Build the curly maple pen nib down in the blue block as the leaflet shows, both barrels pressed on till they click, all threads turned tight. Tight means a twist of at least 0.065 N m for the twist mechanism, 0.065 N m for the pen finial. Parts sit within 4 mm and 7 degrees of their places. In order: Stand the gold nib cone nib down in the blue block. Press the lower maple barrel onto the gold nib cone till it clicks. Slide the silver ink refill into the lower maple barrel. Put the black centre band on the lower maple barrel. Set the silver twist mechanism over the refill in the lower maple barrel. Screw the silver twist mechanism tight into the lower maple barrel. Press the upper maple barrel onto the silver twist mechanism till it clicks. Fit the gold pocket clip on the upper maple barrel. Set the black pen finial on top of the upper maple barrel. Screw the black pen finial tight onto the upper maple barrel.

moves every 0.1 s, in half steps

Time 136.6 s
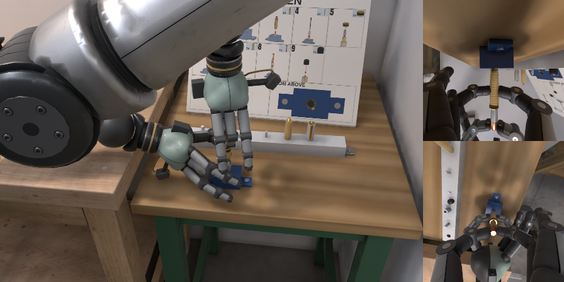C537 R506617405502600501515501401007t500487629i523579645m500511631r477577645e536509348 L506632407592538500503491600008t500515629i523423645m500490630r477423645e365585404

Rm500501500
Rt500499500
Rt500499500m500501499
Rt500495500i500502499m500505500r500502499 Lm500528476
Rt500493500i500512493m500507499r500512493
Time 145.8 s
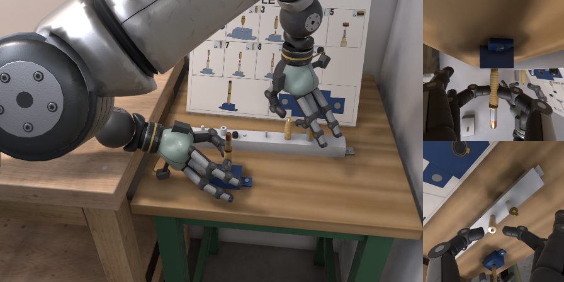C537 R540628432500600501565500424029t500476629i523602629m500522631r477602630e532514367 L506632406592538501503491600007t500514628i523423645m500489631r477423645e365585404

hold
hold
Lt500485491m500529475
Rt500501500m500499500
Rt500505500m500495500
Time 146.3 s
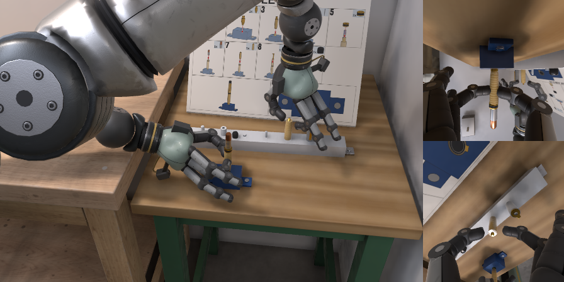C537 R540629432500600501565501424028t500476629i523602629m500522631r477602629e533514368 L506632406592538501503491600007t500514628i523423645m500489631r477423645e365585404

hold
Rm500495500
Rt500503500m500495500
Rt500503500m500495500
Rt500503500m500495500
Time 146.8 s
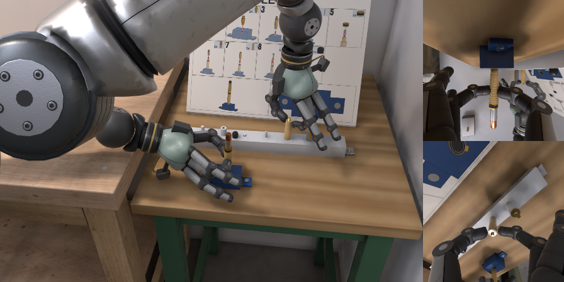C537 R540629432500600501565501424015t500482629i523602629m500514631r477602629e533514368 L506632406592538501503491600007t500514628i523423645m500489631r477423645e365585404

Rt500504500m500495500
Rt500504500m500495500
Rt500500499m500498499
Rt500503497i500497503m500493495r500496503
Rt500507495i500494505m500488492r500494505
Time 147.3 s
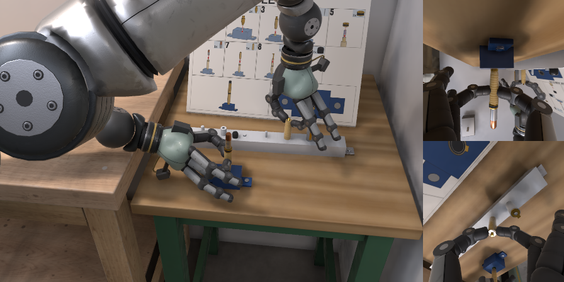C537 R540629432500600501565501424010t500483628i523601630m500511630r477600631e533514368 L506632406592538501503491600007t500514628i523423645m500489631r477423645e365585404

R499496498t500508495i500494505m500486491r500494505
R499480498t500509496i500494505m500486492r500494505
R498462499i500494505r500494505
R497450497499496498500i500493505r500493505
R497444497499492498500i500494504r500493504
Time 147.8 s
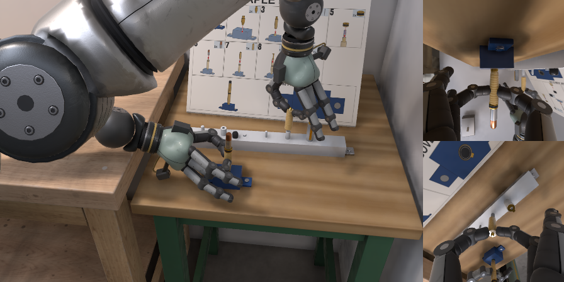C537 R540621431501600501567500425009t500484628i523591639m500511630r477591638e531510366 L506632406592538501503491600007t500514628i523423645m500489631r477423645e365585404

R489432493499482498500i500496503m500485491r500493504 Lm500529474
R479422485499472496500i500495503r500493504
R456432465499468496500i500496502r500493504
R430452448499466496500i500499501r500493503
R419468439499466496500i500498501
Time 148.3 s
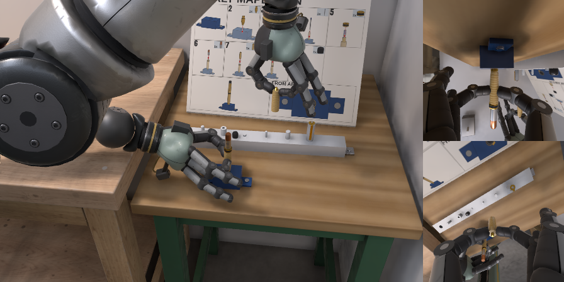C537 R529605423504600501584497446009t500484628i523587641m500511630r477580644e527498356 L506632406592538501503491600007t500514628i523423645m500489631r477423645e365585404

R414472436499466496500r500497501
R414476436497466497500i500499500
R416476438497468497500i500498501
R427482447499470496500
R443492457499474498500i500497502e511508480
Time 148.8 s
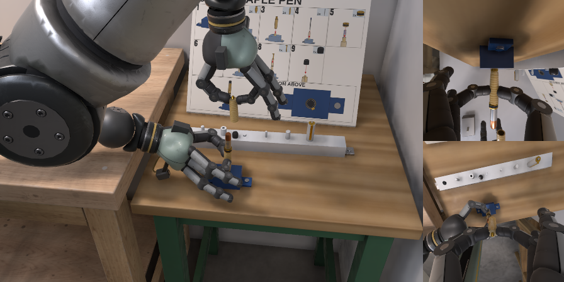C537 R508599407509600502596492474009t500484628i523583643m500511630r477578645e523491344 L506632406592538501503491600007t500514628i523423645m500489631r477423645e365585404

R463510474498480501500e522524497
R484526488498486501500e517522514
R495522497498492501500i500501499
R496508499
hold
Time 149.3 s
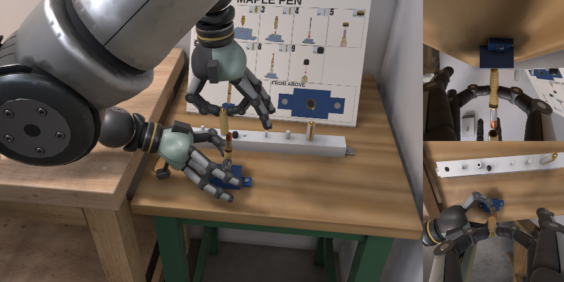C537 R505603405508600502598492483009t500484628i523582643m500511630r477578645e527494345 L506632406592538501503491600007t500514628i523423645m500489631r477423645e366585404

Ri500498501
hold
R500498500
R506496500501500502500
R510496499502500506500
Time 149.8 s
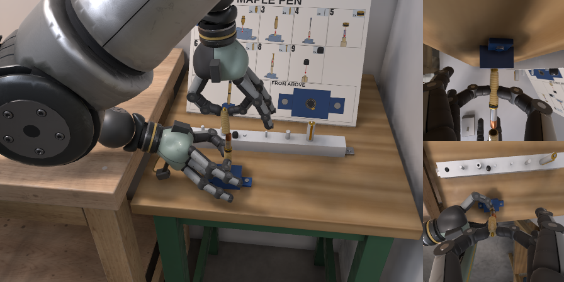C537 R506603405507600502598494483009t500484628i523580644m500511630r477578645e527495344 L506632406592538501503491600007t500514628i523423645m500489631r477423645e366585404

R511494497502500508500
R510494497500500506500 Lt500485492m500529473
R504496499
hold
hold
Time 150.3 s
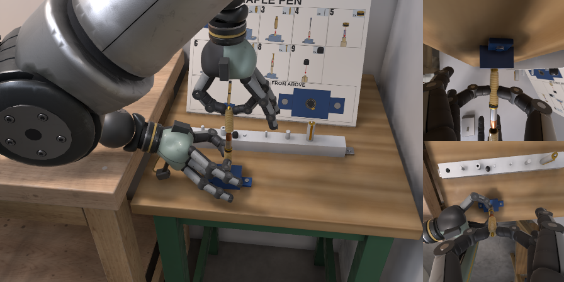C537 R507603405503600502599498483009t500484628i523580644m500511630r477578645e529496341 L506632406592538501503491600007t500514628i523423645m500489631r477423645e365585404

R499498498
R499500498
R498504499
R498510499498500501500
R498514499
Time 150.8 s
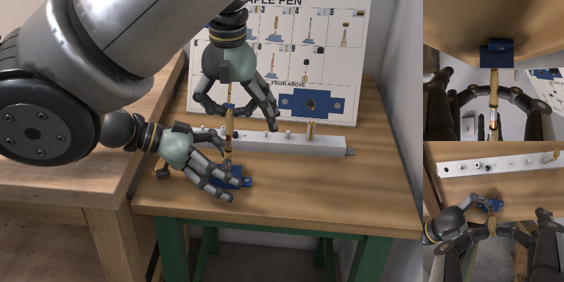C537 R507604405502600501599498483009t500484628i523580644m500511630r477578645e529497342 L506632406592538501503491600007t500514628i523423645m500489631r477423645e366585404

R498512499
R498506499
hold
hold
R498510499499500498500
